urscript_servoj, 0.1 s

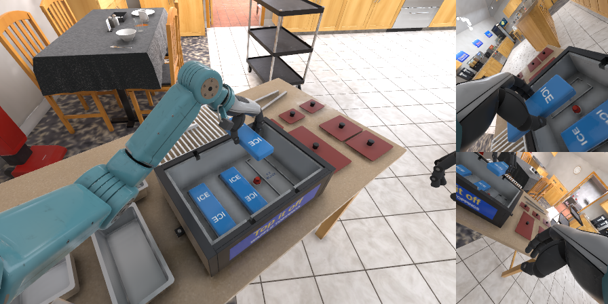R joints 43 58 -20 100 75 -76 -14, 518 -348 184, 2 1 -100, 82 58 2, 20, tips 15 29 124, 24 64 125, 6 64 125. L joints 53 15 -28 91 39 -83 -4, 587 96 164, 6 -4 -100, -78 62 -7, 49, tips 14 -15 124, 21 -79 125, 4 -79 125. Torso joints 316. Base. Head 16 46. Camera 143 22 560, 67 19 -72, 27 -96 0
servoj([0.7473, 1.0041, -0.3517, 1.7453, 1.3075, -1.3239, -0.2377]) # right
rq_move(202) # right
set_thumb([0.015, 0.029, 0.124]) # right
set_index([0.024, 0.064, 0.125]) # right
set_middle([0.006, 0.064, 0.125]) # right
servoj([0.9166, 0.2554, -0.4940, 1.5921, 0.6876, -1.4485, -0.0661]) # left
rq_move(125) # left
set_thumb([0.014, -0.015, 0.124]) # left
set_index([0.021, -0.079, 0.125]) # left
set_middle([0.004, -0.079, 0.125]) # left
set_torso([0.316])
set_base([0.000, 0.000, 0.0000])
set_head([0.2782, 0.8030])

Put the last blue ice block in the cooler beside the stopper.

rq_move(200) # right
set_middle([0.006, 0.063, 0.125]) # right
servoj([0.9622, 0.1966, -0.6126, 1.5141, 0.6592, -1.3579, 0.0091]) # left
rq_move(165) # left
set_thumb([0.016, -0.048, 0.115]) # left
set_index([0.020, -0.056, 0.120]) # left
set_middle([0.004, -0.067, 0.122]) # left
set_base([0.000, 0.000, -0.0001])
